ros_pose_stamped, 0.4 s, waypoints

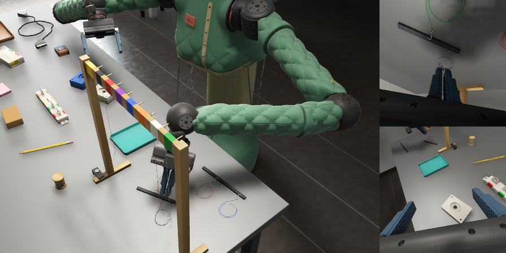R 586 -102 956, 45 68 -58, 85 -53 4, 110. L 854 453 842, 53 14 -83, -40 91 -10, 5. Camera 1305 927 1658, -57 -48 -66, -64 77 -1
right_pose: {position: {x: 0.5858, y: -0.1018, z: 0.9563}, orientation: {x: -0.773, y: -0.436, z: -0.411, w: 0.207}}
right_gripper: {position: 0.1100}
left_pose: {position: {x: 0.8542, y: 0.4531, z: 0.8420}, orientation: {x: -0.210, y: 0.934, z: 0.010, w: 0.288}}
left_gripper: {position: 0.0049}

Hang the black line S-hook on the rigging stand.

right_pose: {position: {x: 0.5859, y: -0.1018, z: 0.9562}, orientation: {x: -0.773, y: -0.436, z: -0.412, w: 0.208}}
left_pose: {position: {x: 0.8462, y: 0.4562, z: 0.9315}, orientation: {x: -0.403, y: 0.855, z: -0.070, w: 0.318}}
left_gripper: {position: 0.0057}
